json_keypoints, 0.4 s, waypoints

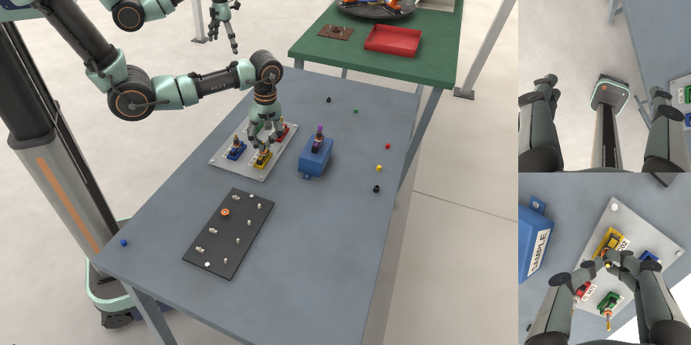R 492 -231 897, 0 0 -100, -98 19 0, 2, tips 0 -9 145, 12 11 146, -12 9 146. L 509 259 994, 0 0 -100, 31 -95 0, 126, tips 0 75 145, 12 -74 147, -12 -74 147. Base. Camera 231 -929 1512, 23 67 -70, 94 -33 0
{"right": {"points": [492.9, -230.7, 1017.1, 503.2, -233.3, 897.0, 481.4, -229.0, 897.1], "thumb": [0.0, -9.2, 144.7], "index": [11.5, 10.8, 146.0], "middle": [-11.5, 9.4, 146.4]}, "left": {"points": [508.5, 258.6, 1114.1, 531.9, 189.2, 994.2, 486.0, 327.9, 994.0], "thumb": [0.0, 75.1, 145.5], "index": [11.5, -74.1, 146.5], "middle": [-11.5, -74.1, 146.5]}, "base": [0.0, 0.0, 0.000]}

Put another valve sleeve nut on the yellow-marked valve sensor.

{"right": {"points": [492.5, -231.2, 1009.1, 501.9, -233.6, 889.1, 482.3, -229.7, 889.1], "thumb": [0.0, -3.2, 142.7], "index": [11.5, 4.1, 143.3], "middle": [-11.5, 2.4, 143.4]}, "left": {"points": [508.7, 258.6, 1114.0, 532.0, 189.4, 994.0, 486.1, 328.1, 994.0]}, "base": [0.1, 0.0, 0.000]}
